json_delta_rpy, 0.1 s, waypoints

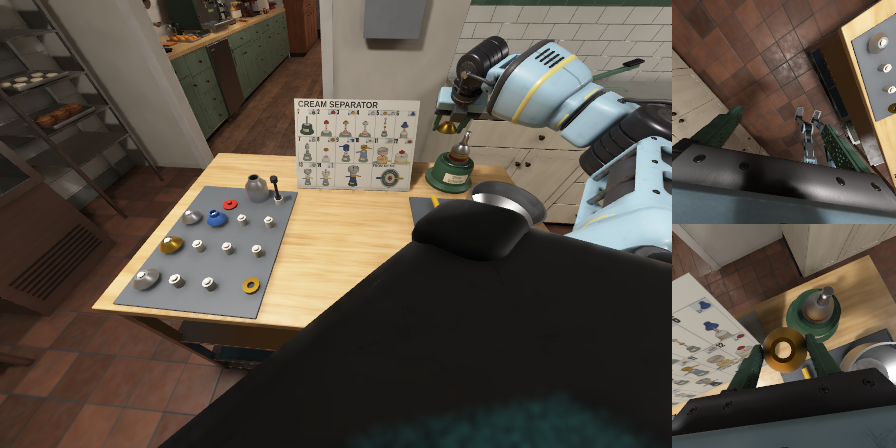R 432 -737 1077, 27 -41 -87, -83 -56 1, 59. L 472 410 1161, 0 0 -100, 0 -100 0, 110. Base. Head -40 48. Camera 136 -51 1381, 51 -43 -74, -64 -77 0

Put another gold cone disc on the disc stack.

{"right": {"position": {"x": -18.6, "y": -85.6, "z": 7.5}, "rotation": {"roll": -0.9, "pitch": -0.1, "yaw": -2.9}, "grip": 0.49}, "left": {"position": {"x": 0.4, "y": 0.3, "z": -0.1}}, "base": {"forward": 0.4, "left": 0.5, "turn_left": 0.0}, "head": {"pan": 0.2, "tilt": 0.0}}
